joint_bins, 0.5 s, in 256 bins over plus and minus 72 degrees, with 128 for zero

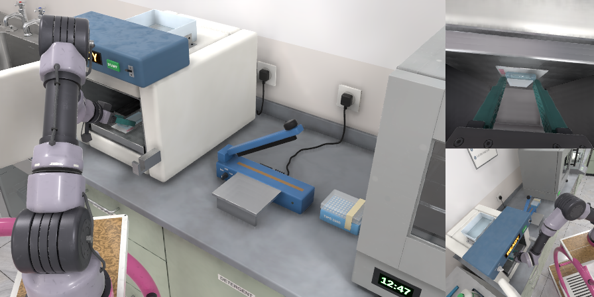R joints -84 45 15 102 90 -56 -30, 312 628 136, 58 58 -57, -71 70 0, 48. Camera 471 -834 961, 10 83 -55, 99 -12 -1

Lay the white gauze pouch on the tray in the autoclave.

129 130 128 126 127 129 128 254
